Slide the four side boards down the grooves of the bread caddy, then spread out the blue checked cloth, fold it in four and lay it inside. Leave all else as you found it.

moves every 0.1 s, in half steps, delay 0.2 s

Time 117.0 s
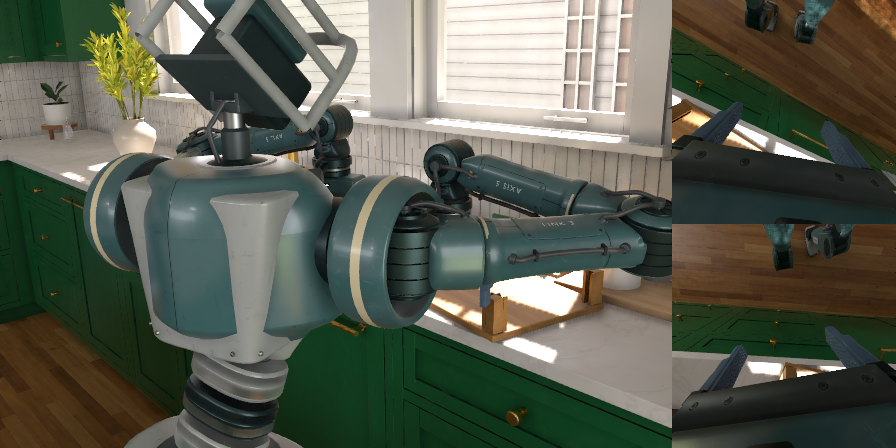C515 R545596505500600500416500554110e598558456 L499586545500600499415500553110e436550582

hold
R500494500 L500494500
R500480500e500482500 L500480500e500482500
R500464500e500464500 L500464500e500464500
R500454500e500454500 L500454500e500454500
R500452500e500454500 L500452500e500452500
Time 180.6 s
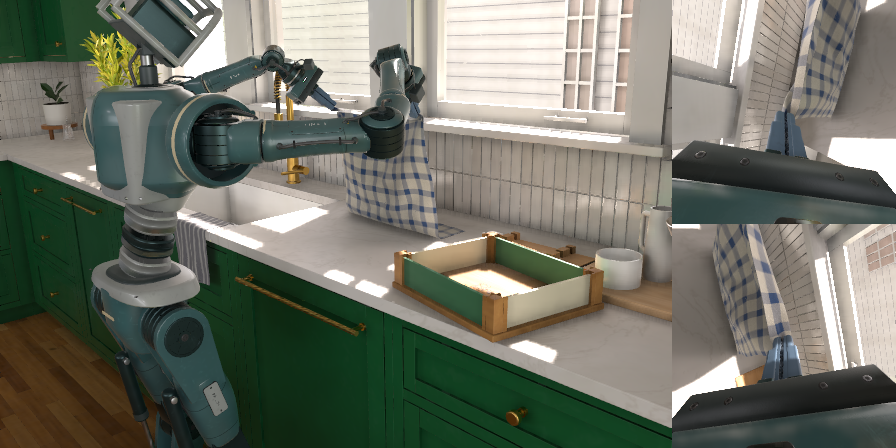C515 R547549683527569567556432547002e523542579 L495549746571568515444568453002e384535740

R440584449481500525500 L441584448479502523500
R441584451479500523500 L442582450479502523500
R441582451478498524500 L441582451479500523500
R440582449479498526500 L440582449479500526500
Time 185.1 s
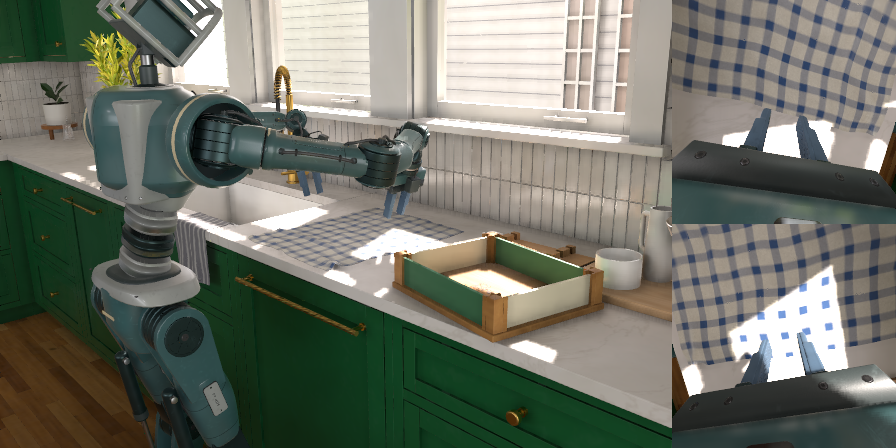C515 R535606673478594526576500564036e521557589 L482606736522594474423500436036e396551736

R509564477 L522562476500502500500
R506560484500502500500 L518558483500502500500
R502554492 L509554492500502500500
R501546497 L502548496
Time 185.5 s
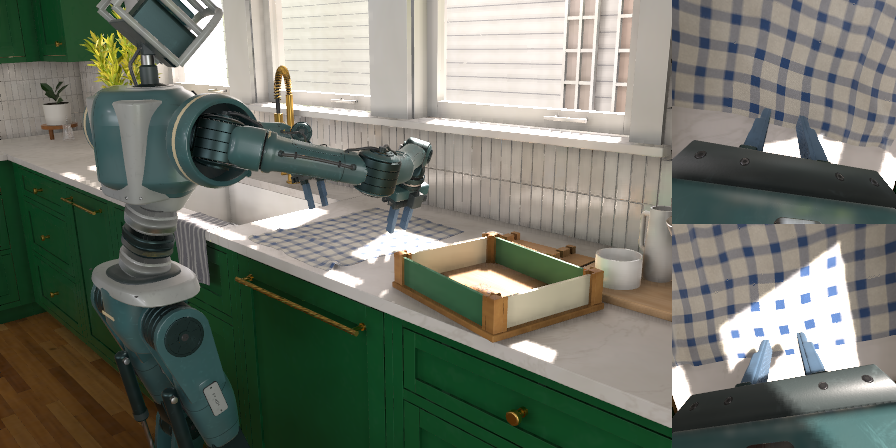C515 R537620668479594527578500563036e520563585 L486619731521594473422500437036e401557733

R500536500 L500538500
R499526498 L499526498
R500514500 L500512500
R500508500500500500497
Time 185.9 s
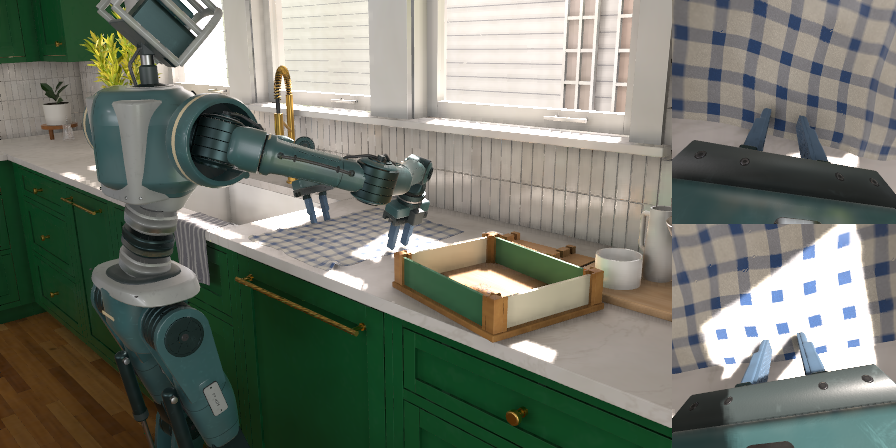C515 R537626668479594527578500563036e519566586 L486626731522594473422500437036e402561732

R500508500500500500496
hold
R499508498498500501503
hold
R500508500
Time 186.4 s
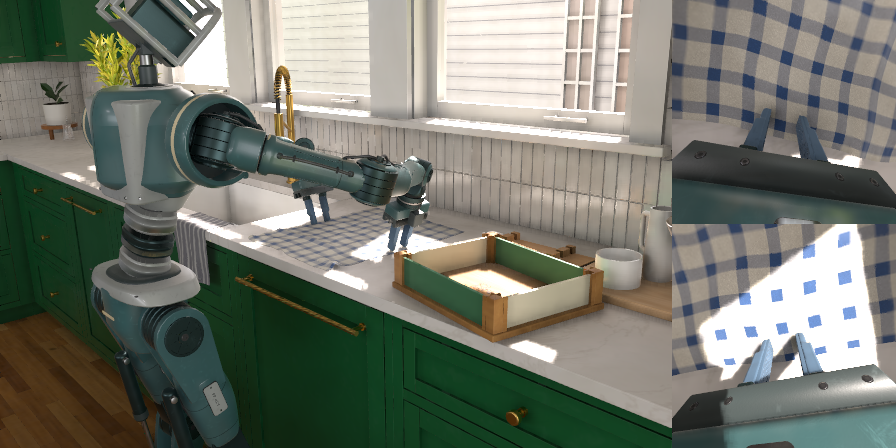C515 R537626668479594527578499562033e519566586 L486626731522594474422501437036e402561732

hold
hold
L499508498
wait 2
R500508500500500500492 L500508500498500501492
hold
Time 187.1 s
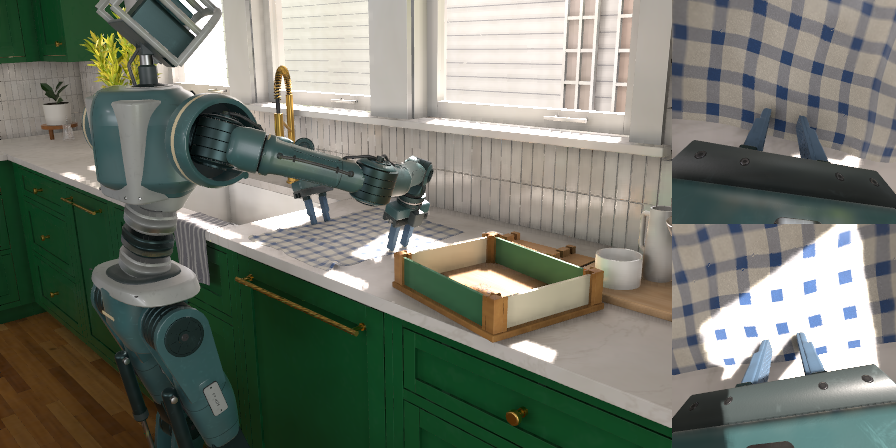C515 R537626668479594527578500562036e519566586 L486626731522594474422501437036e402561732

L499508498500500500492
R500508500500500500492 L497508499501500502492
hold
R500508500498500501492 L498508501498500501492
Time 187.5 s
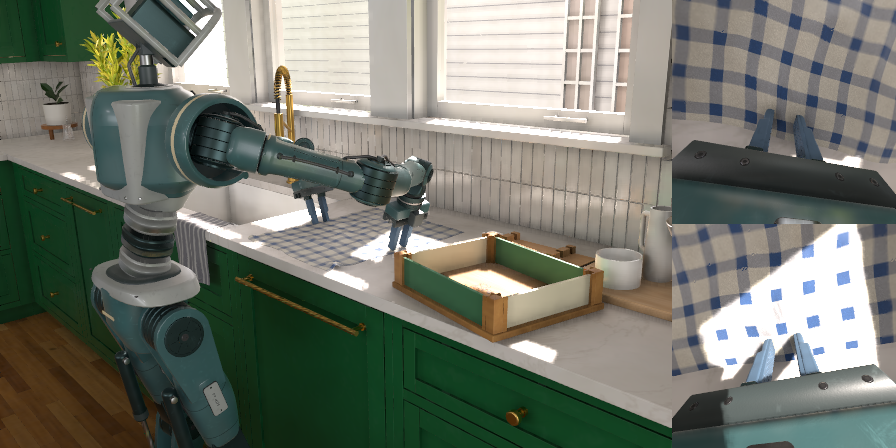C515 R537626668479594527578500562021e519566586 L486626731522594474422501437021e402561732

hold
R500508500499500498494 L498508501501500502494
L498508501501500502500
R501508497498500501497 L498508501499500503497
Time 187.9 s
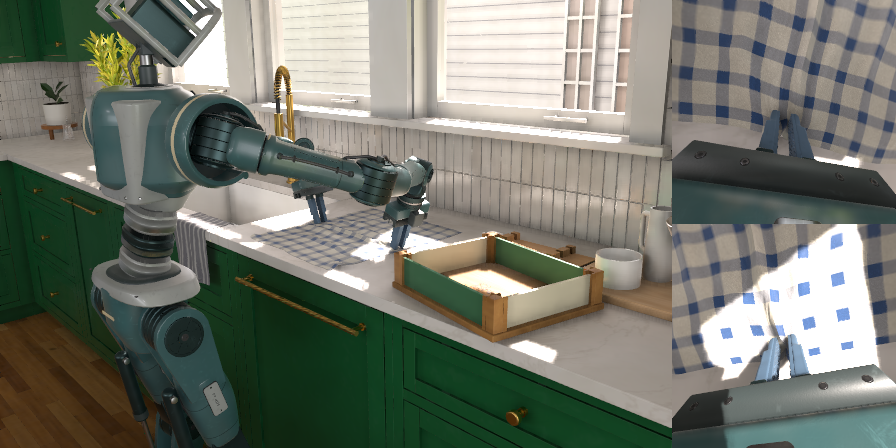C515 R537626668479594527578499562006e519566586 L486626731522594474422501437007e402561732

R501508497498500501500
L498510501500500500497
hold
R502508499497500499497
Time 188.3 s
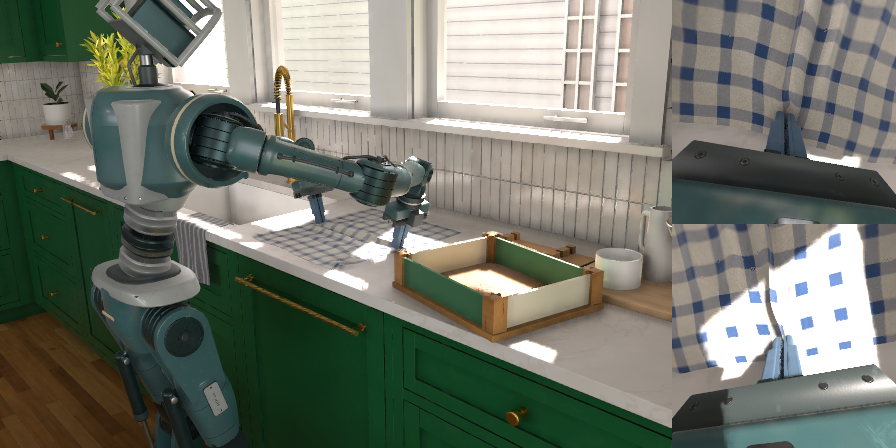C515 R537626668479594527578500562002e519566586 L486626731522594473422501437002e402561732

hold
hold
R502480499500500500500 L499480503
R502448499 L499448503
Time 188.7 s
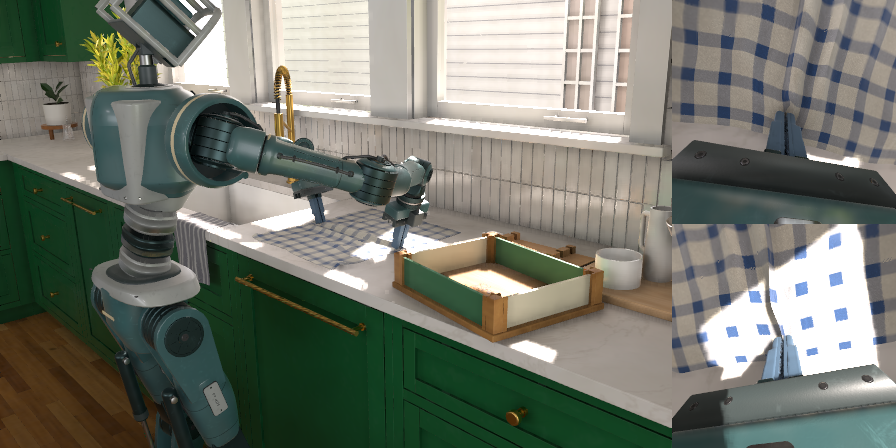C515 R537626668479594527578500563002e519566586 L486626731522594473422501438002e402561732

R502418503502500496500 L498418504503500498500
R498406504504500492500 L494404506506500494500
R497400507508500490500e512454482 L496398508508498490500
R500398507508500490500 L496396508509498489500
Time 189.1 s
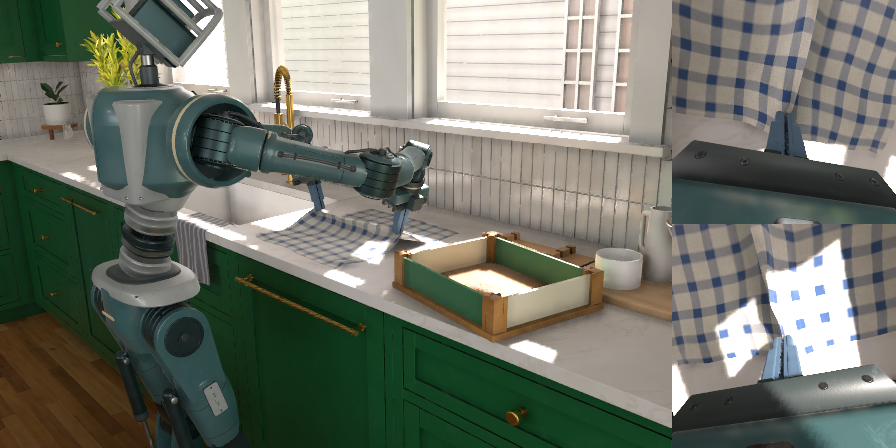C515 R536608669482594530578495563002e521560583 L486608732525594476422505437002e399554735

R501396509509498489500 L497396509509500489500
R503396512511498488500 L501396512509500489500
R516402523513500484500 L513404523513498484500
R532410537516500480500 L529412536517498482500
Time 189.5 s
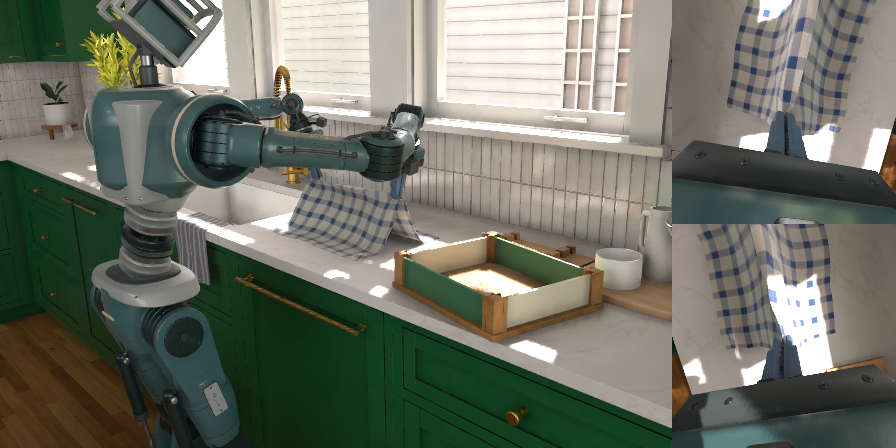C515 R536588671489593536576485563002e523550581 L485588733533593482423515438002e393545738

R545418549517498479500 L542418549519500478500
R554422555521498477500 L551422555521500477500
R555428557521500474500 L551426555521498474500e517468493
R547438548519500475500 L543438546522498476500
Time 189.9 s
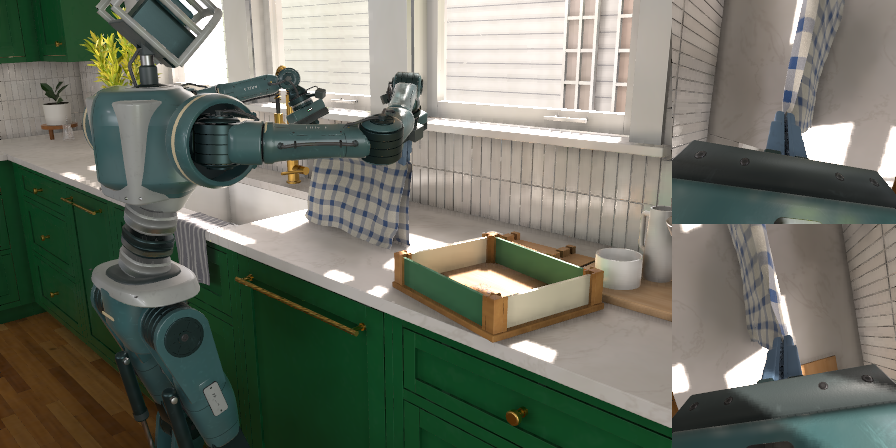C515 R547567682505587549571462559002e523543587 L495567744549587496429538441002e395538737

R517474522515500483500 L514476522515498483500
R488514493 L488516493
R469544472502500496500 L468542473502500499500
R459552465 L459552467
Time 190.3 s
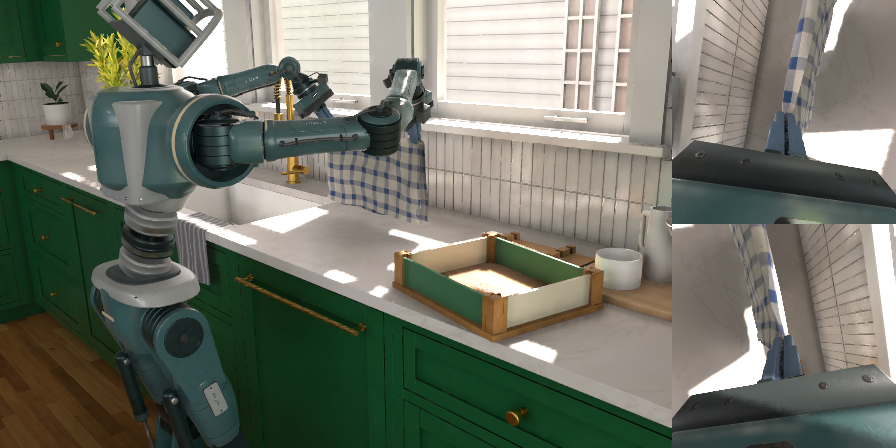C515 R549563686514581556567450556002e523543587 L497563748558581504434550444002e393536737

R456556462 L455556465500500500500
R456558462 L454556463
R452560460499500503500 L452560460
R448562455498500504500 L448564455497500502500
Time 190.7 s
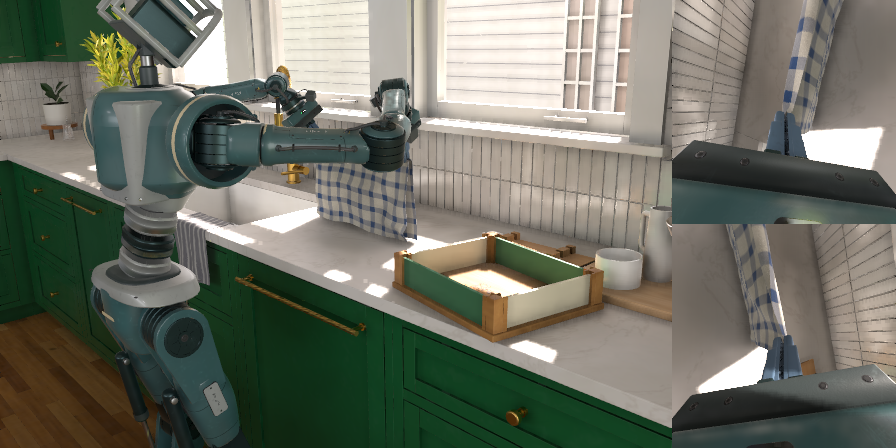C515 R539577677514581557566450556002e523549575 L487576739558581504434550444002e382541740

R445564453 L445564453
R443564451498500504500e490516449 L442564452498500504500
R443564451496500505500e489512452 L442564452498500504500
R443564451e488514453 L443564454498502504500
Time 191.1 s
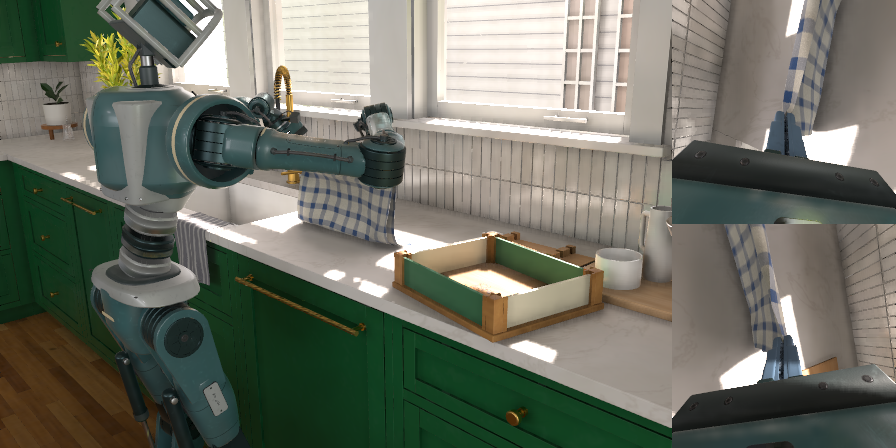C515 R527591667512582555568452556002e521553564 L475591729556583503433548443002e371546741

R443564451497500502500 L443564454496502505500
R443562451496500505500 L443562451496500505500
R443564451 L443562451
R445562453498498504500 L443562454498500504500
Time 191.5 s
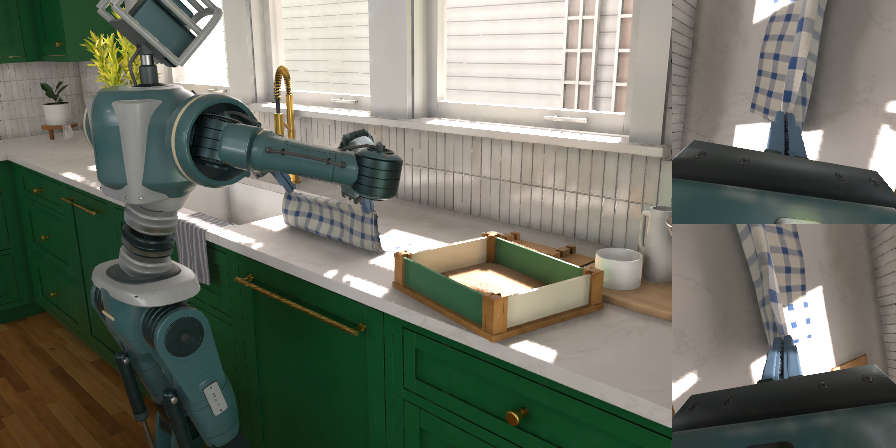C515 R514605656510584553569456557002e518557554 L462605718554584501431545442002e362551740

R446558455 L447558456
R451550458497500502500 L452552460
R458542463 L458544466498500501500
R464536468 L463538470
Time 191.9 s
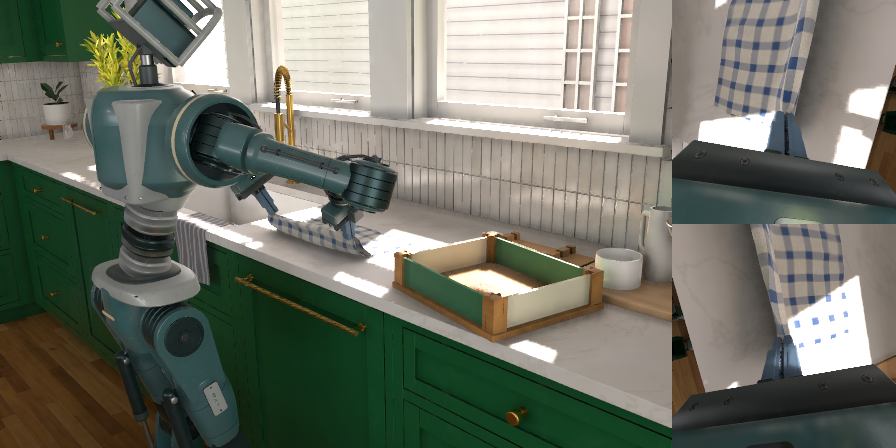C515 R504616648508585552569457558002e515560547 L452616710553585500431543442002e355556738

R466534470 L464534471e484508494
R467530472500500500528 L467530472500500500528
R479518483 L479516483
hold
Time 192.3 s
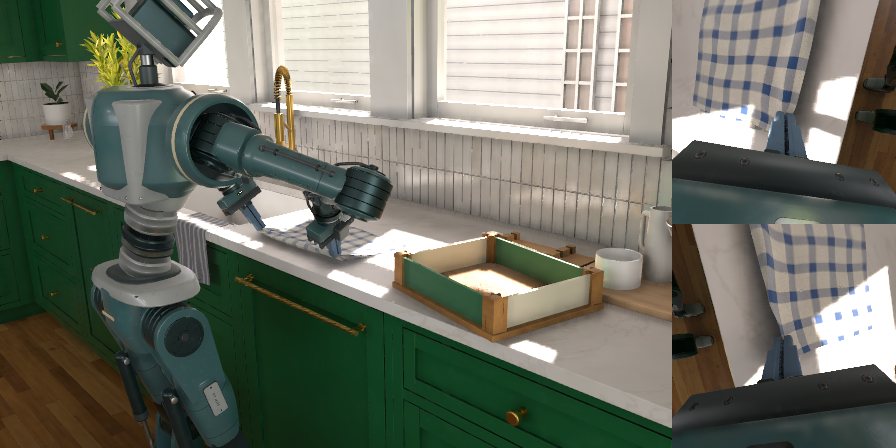C515 R496623641508585552569458558008e512562543 L444623703553585499431542442005e351558737

hold
hold
R500500500
R502494499 L501496502499500503500
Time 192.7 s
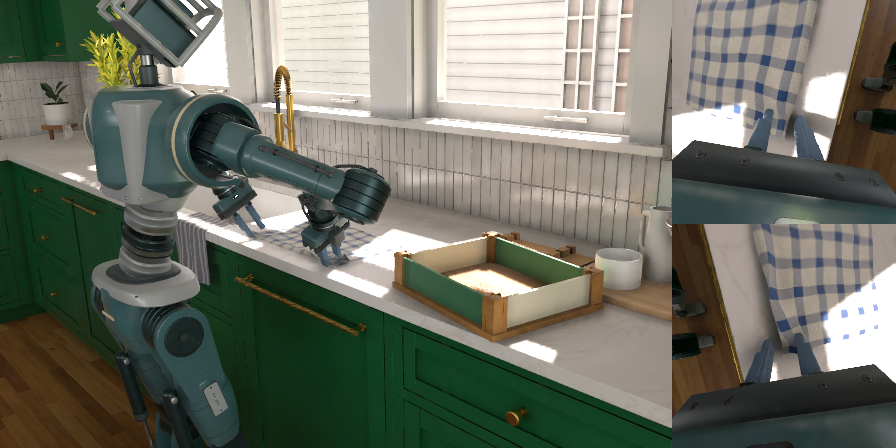C515 R495624641508585552569458558030e512563542 L443624703553585499431542442030e350558737

R503468498493500507500 L501468504494500509500
R503438501488502515520e514466510 L501438509490502514520
R494434513485512517500 L513436523491510518500
R484446527485524517500 L527448537496522522500
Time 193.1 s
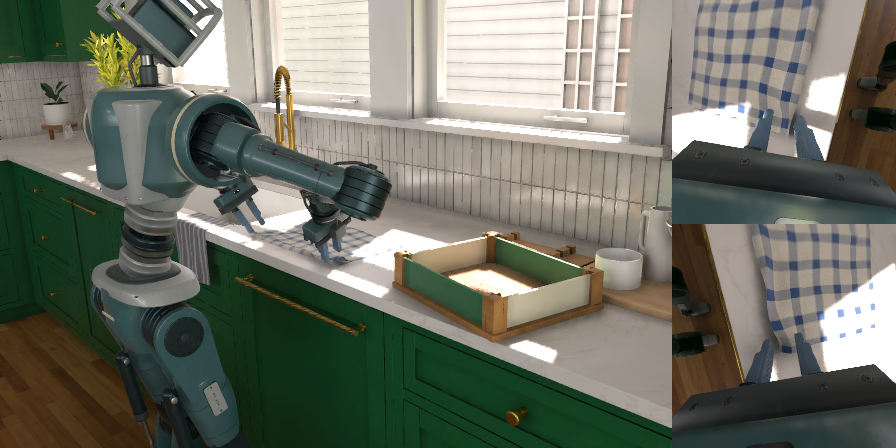C515 R496615641503588547573466559040e513559543 L444615704546589494427534441035e351554738

R474460544485536517500 L546462551500534522500
R465470555484544516500 L558470562503540522500
R461474560484548516500 L563474566503544522500
R460474558486548514500e512508622 L562474567503546522500
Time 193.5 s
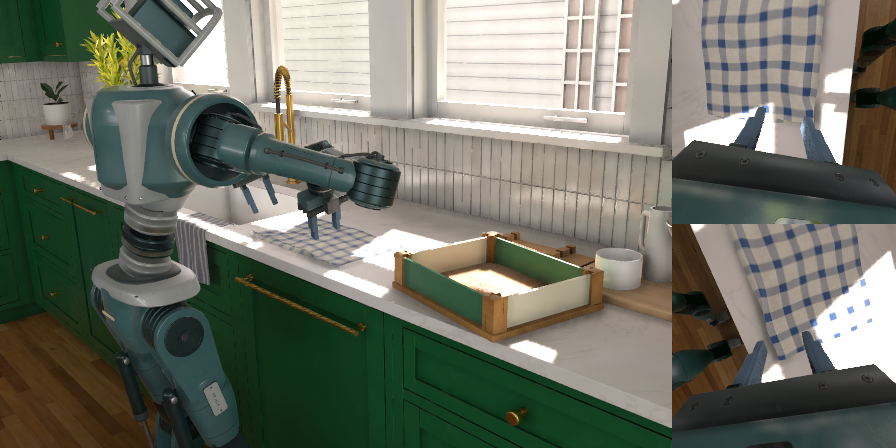C515 R490607649503593536588480543050e519561561 L453608714531594486412523459050e364549741

R460474558486548514500e502500621 L562474567504544521500
R458478559484548516500 L560474565504544521500
R455480559486548514500 L560478558506544520500
R452484561491548511500 L557482546508546516500
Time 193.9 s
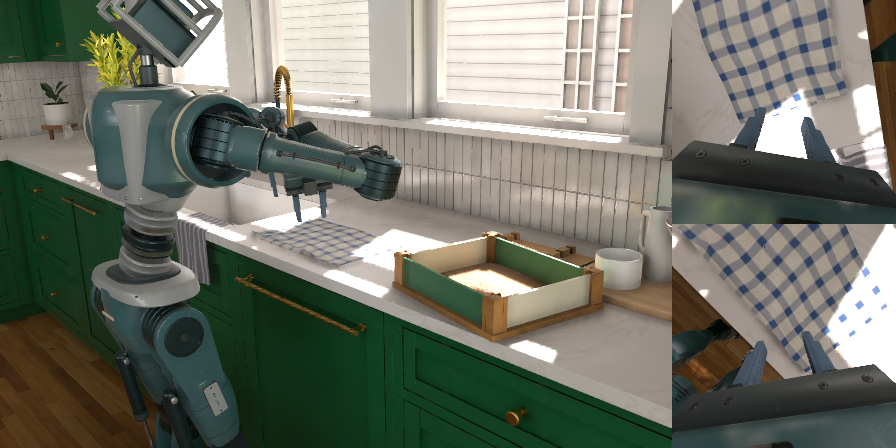C515 R481602662503597524599494510050e520562587 L466602729510598481401508492050e386546739

R447486569502550503500 L545490525513548506500
R441488578514552496500 L533496509517550496500
R438492580519554492500 L527500501519552492500
R437496578519554492500 L529500497518554491500
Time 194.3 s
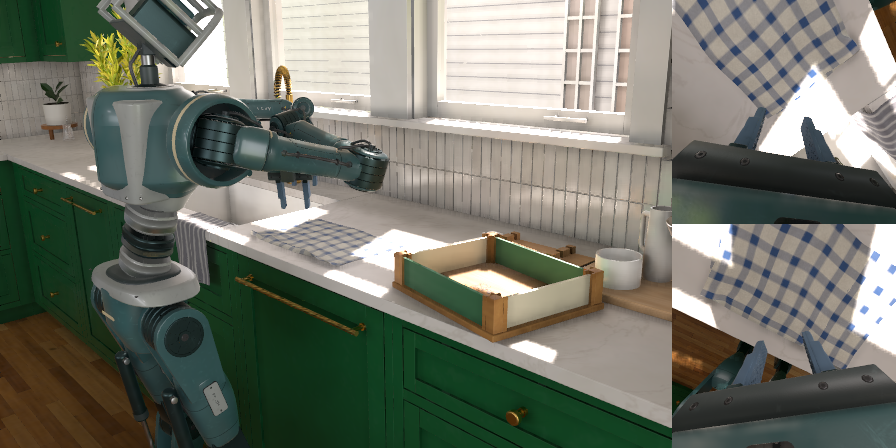C515 R470599677509597522596498472050e513563610 L477599734499599489404502528050e403543734

R438498577519552492500e436476595 L532500491518554491500
R439498574518550491500e433464590 L531500489518550491500
R449498560514544493500e436468574 L525500491514542493500
R461498546511534495500e450476550 L519500492510532493500
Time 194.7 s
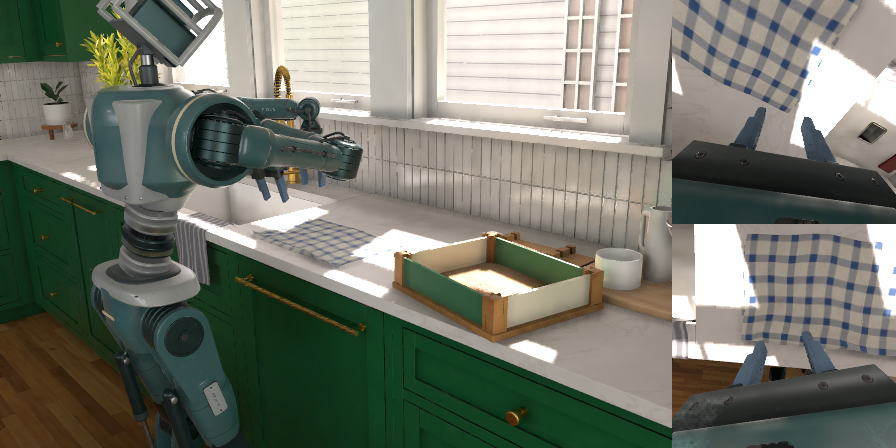C515 R455599696527592528575498434050e499559631 L484599733505600503425501566050e406542732

R478498529508520497500e468480531 L514500496507520496500
R488500518506510498500e483494514 L508500497503510498500
R496500508 L503500498502506499500
R497500502500502500500 L502500499
